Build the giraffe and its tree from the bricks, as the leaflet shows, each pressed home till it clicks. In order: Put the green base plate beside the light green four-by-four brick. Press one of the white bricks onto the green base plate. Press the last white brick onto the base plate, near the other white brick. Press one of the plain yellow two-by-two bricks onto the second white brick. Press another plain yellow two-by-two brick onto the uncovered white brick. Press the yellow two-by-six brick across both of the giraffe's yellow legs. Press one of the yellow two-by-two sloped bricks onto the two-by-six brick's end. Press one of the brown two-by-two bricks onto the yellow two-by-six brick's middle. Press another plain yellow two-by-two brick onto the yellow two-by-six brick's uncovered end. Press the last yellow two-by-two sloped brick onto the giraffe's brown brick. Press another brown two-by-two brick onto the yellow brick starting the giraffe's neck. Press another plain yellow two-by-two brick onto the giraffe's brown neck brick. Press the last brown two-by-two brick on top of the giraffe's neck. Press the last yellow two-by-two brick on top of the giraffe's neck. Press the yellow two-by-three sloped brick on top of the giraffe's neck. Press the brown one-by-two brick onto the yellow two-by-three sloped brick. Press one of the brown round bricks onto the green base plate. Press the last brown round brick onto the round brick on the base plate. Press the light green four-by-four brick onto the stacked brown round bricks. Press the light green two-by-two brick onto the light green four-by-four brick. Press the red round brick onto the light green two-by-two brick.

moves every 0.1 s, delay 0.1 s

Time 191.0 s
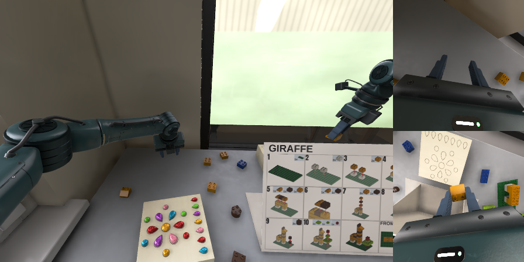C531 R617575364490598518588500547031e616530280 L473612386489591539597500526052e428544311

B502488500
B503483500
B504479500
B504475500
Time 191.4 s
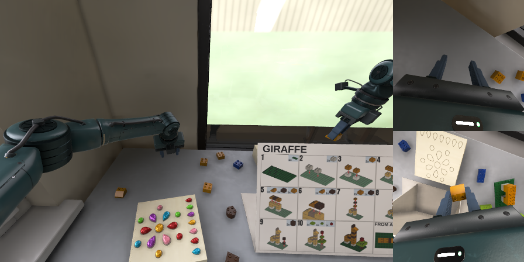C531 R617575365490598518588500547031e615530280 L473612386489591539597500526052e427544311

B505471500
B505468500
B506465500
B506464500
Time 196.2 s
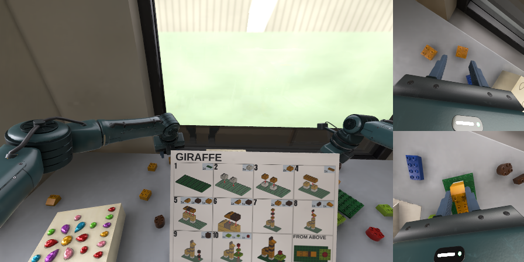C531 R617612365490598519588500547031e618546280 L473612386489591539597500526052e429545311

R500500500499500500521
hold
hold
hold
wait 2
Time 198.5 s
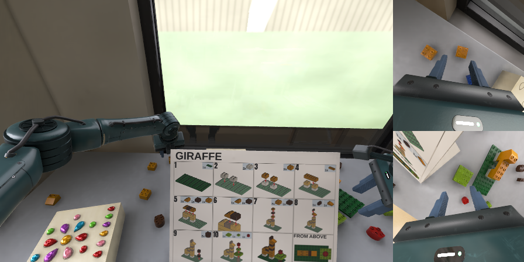C531 R604591311498597525538477590052e636543231 L473612386489591539597500526052e428544311

R469490459502489498500
R460494468496490497500
R451498480490493497500
R447501490486495496500
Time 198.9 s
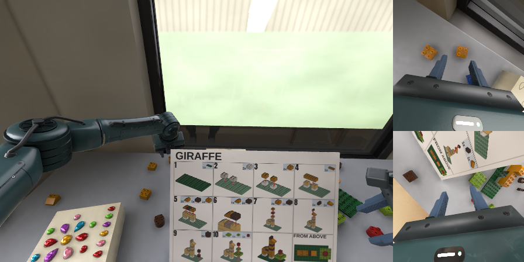C531 R590588295497597525523476594052e635546219 L473612386489591539597500526052e429544311

R444502494485497495500e495476581
R444503494486498496500e485474581
R445504494488499498500e476475575
R445507495491500500500
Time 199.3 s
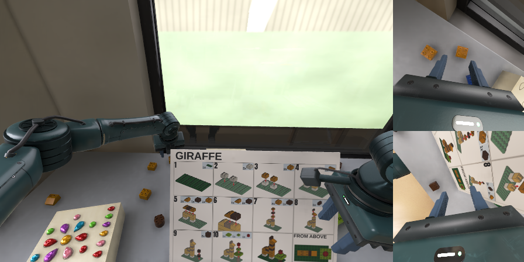C531 R567588292503600505518494598052e633536250 L473612386489591539597500526052e429544311

R444511496496502502500
R444513497499504504500
R445513497501505505500
R444513497501505506500
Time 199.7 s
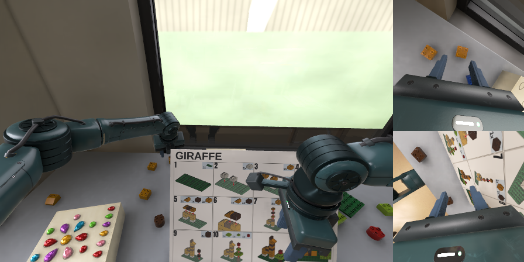C531 R545593290502600499522500598052e620531276 L473612386489591539597500526052e429544311

R443514497501505506500e456500541
R445514498501505506500
R445514498502504505500
R443514498502504505500
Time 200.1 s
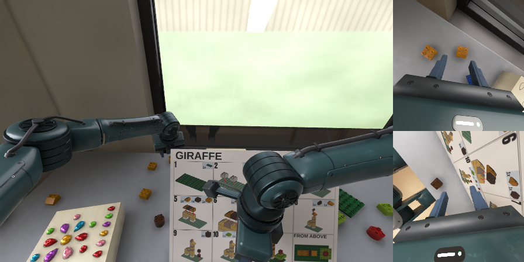C531 R522599288495600501529501596052e601531293 L473611386489591539597500526052e429544311

R443513498502505505500
R444513497502505506500
R445513497502505506500
R446513498502505505500e449510510
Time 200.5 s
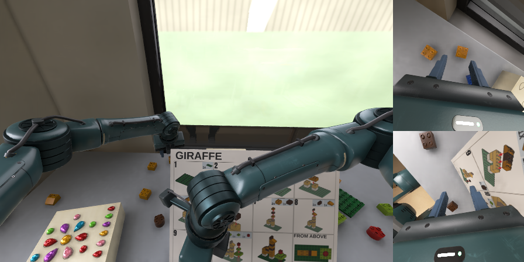C531 R499605287489599504535500594052e579536304 L473611386489591539597500526052e429544311

R445514498502505505500
R445513498502504505500
R450512498502504504500
R458510499502504504500
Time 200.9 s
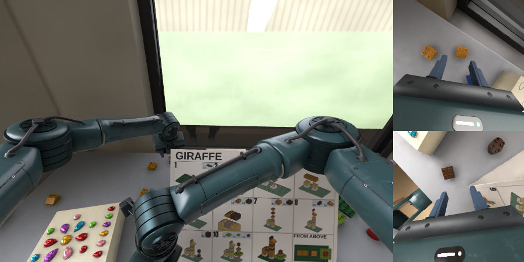C531 R476610285484598507541500591052e557541307 L473612386489591539597500526052e429544311

R475506500
hold
hold
hold
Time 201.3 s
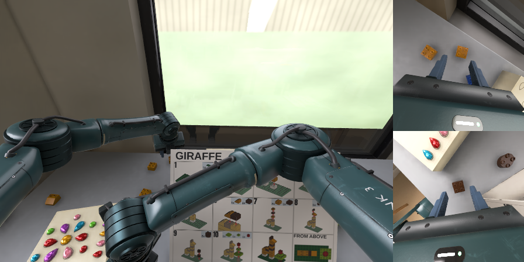C531 R467613285482598509544500590052e546545307 L473612386489591539597500526052e429544311

hold
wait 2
R501500501
hold
hold
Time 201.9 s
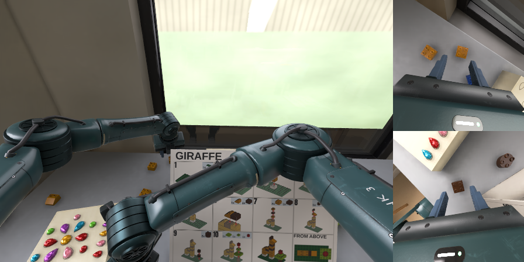C531 R467612285481598509544500590052e547545307 L473612386489591539597500526052e429544311

hold
R499516499500498500500
R498531499500497500500
R497535500e494517498
R496528501500499500500e494512498
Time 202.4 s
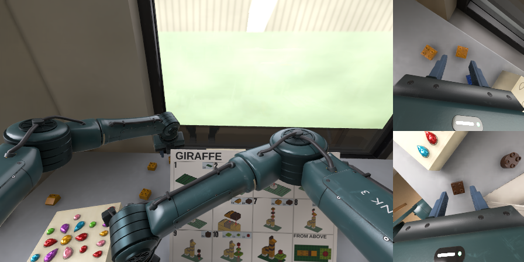C531 R467619285481598509542500591052e546548306 L473612386489591539597500526052e428544311

R498517500
hold
R500500500
hold
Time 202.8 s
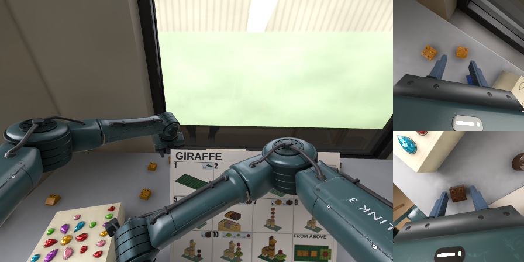C531 R466627285481598508541500591052e545552306 L473612386489591539597500526052e429544311

hold
hold
R500500500500500500460
R500500500500500500460
R500500500500500500460
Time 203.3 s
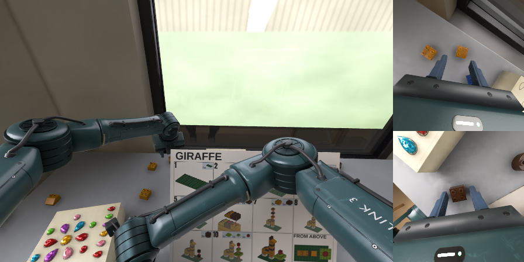C531 R466626285481598508541500591045e545552306 L473612386489591539597500526052e429544311

R500500500500500500460
hold
hold
R502492499
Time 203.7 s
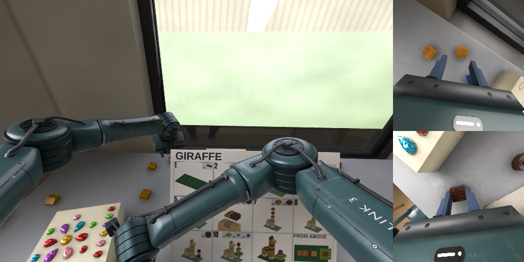C531 R466626285481598508541500591030e545552306 L473612386489591539597500526052e429544311

R504478498
R505460498
R503446499500501500500
R509440501500502500500
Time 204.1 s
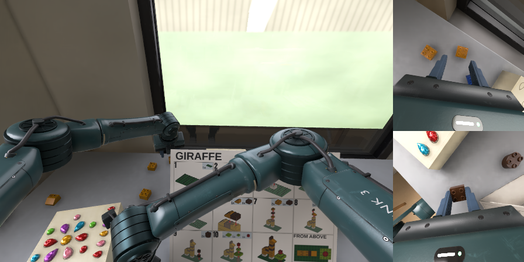C531 R468615285481598509541500591030e547547306 L473612386489591539597500526052e429544311

R521439502500503500500e525465501
R538449505500504500500e541470500
R553466507500505500500e555480497
R564480508500506499500e567489493
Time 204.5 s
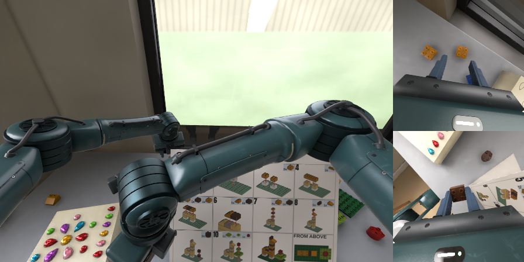C531 R479592286481598510545500589030e557534307 L473612386489591539597500526052e429544311

R569488508499506499500e573496486
R570492509499506499500e576500478
R571493509500506499500e577500468
R572494508500507499500
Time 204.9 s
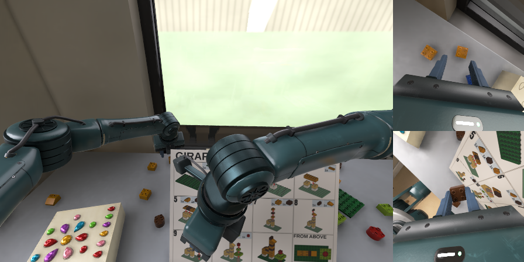C531 R507586290482598511552500585030e586531301 L473612386489591539597500526052e429544311

R570493508500507499500
R572493509500506499500
R572493508499506499500
R572493508499507499500
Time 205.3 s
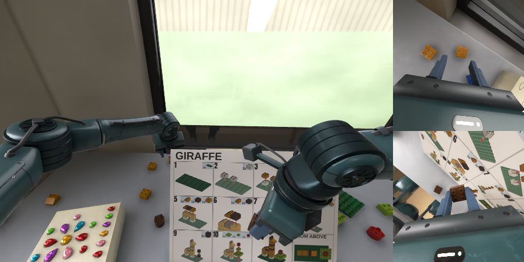C531 R532583293483598513559500581030e617533280 L473612386489591539597500526052e428544311

R572493508500507499500
R571494508500506499500
R572494508499506499500
R570493508499506499500
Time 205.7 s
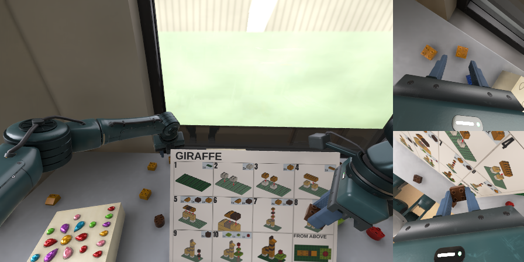C531 R565580297484598514567500574030e633539250 L473612386489591539597500526052e428544311

R571493508500507499500
R572493509500507499500
R571493509500507500500
R567494516500507500500
